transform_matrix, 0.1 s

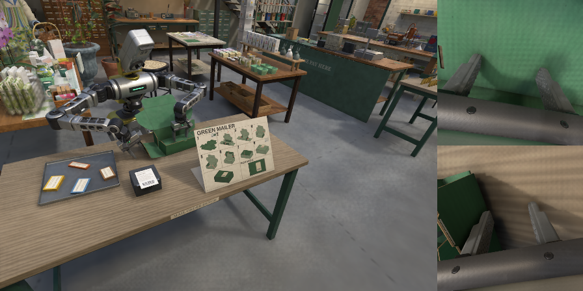R 448 -210 30, 15 39 -91, -16 -89 -42, 48. L 439 78 16, -6 1 -100, -15 -99 0, 75. Base. Camera 1440 -654 806, -56 61 -56, 70 71 7
right matrix: 0.975 -0.165 0.149 0.448 -0.212 -0.894 0.394 -0.210 0.069 -0.416 -0.907 0.030; gripper: 0.048
left matrix: 0.988 -0.146 -0.059 0.439 -0.146 -0.989 0.009 0.078 -0.059 -0.001 -0.998 0.016; gripper: 0.075
base: 0.000 0.000 0.000

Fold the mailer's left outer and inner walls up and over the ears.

right matrix: 0.978 -0.164 0.130 0.449 -0.200 -0.915 0.350 -0.211 0.062 -0.368 -0.928 0.028
left matrix: 0.987 -0.146 -0.062 0.439 -0.146 -0.989 0.012 0.078 -0.063 -0.003 -0.998 0.012
